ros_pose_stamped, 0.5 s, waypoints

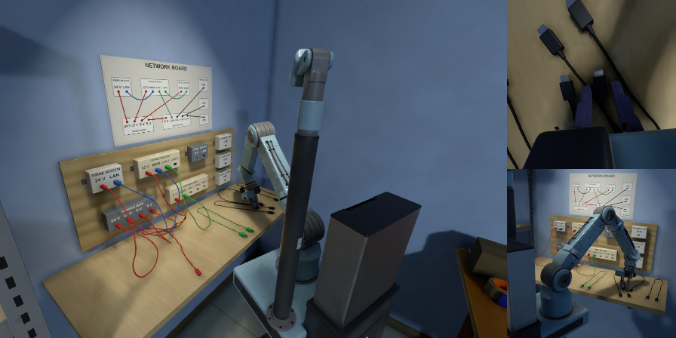R 492 -107 871, -40 -15 -91, -36 93 0, 26. Base. Camera -395 556 1496, 76 -54 -36, -56 -83 6
pose: {position: {x: 0.4920, y: -0.1070, z: 0.8710}, orientation: {x: 0.178, y: -0.960, z: 0.039, w: 0.213}}
gripper: {position: 0.0257}
base: {forward: 0.0000, left: 0.0000, turn_left: 0.000}

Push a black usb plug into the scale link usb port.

pose: {position: {x: 0.4916, y: -0.1068, z: 0.8702}, orientation: {x: 0.178, y: -0.960, z: 0.039, w: 0.212}}
gripper: {position: 0.0000}
base: {forward: 0.0000, left: 0.0001, turn_left: 0.000}
